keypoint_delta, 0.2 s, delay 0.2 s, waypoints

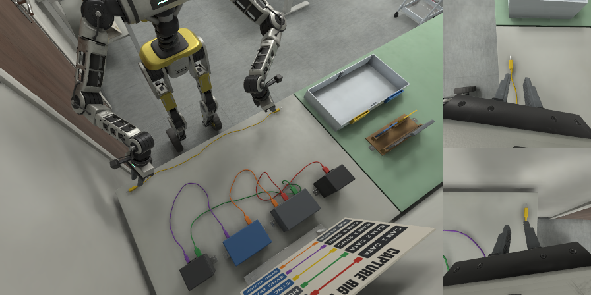R -350 832 233, -35 87 -36, -72 0 70, 28. L 201 834 569, 48 87 13, 26 0 -97, 28. Base. Camera 926, -2 91 40, 100 3 0

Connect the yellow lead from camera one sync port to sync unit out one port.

R479515485482500509493500520 L516516508501500519488500514 B501500500
